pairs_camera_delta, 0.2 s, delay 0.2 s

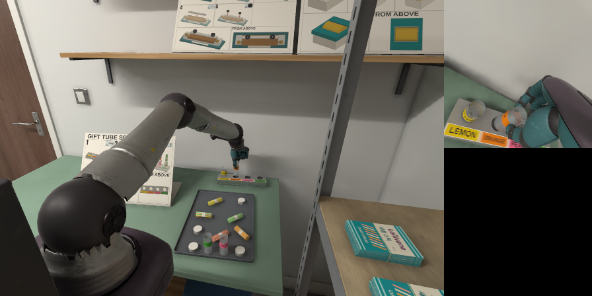R 71 82 1105, -1 92 40, 33 -37 87, 11, tips 15 29 124, 15 67 125, 6 44 67, -10 41 59, -21 40 53. Base. Camera 612, 1 -92 -40

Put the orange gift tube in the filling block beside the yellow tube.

position x=+2 y=+10 z=+3 rotation rx=+2.2 ry=+0.0 rz=+0.2 grip=-11 thumb thumb_x=+0 thumb_y=+6 thumb_z=-2 index index_x=+0 index_y=-6 index_z=-2 middle middle_x=+0 middle_y=+0 middle_z=+0 ring ring_x=+0 ring_y=+0 ring_z=+0 little little_x=+0 little_y=+0 little_z=+0 | base forward=+0 left=+0 turn_left=+0.0
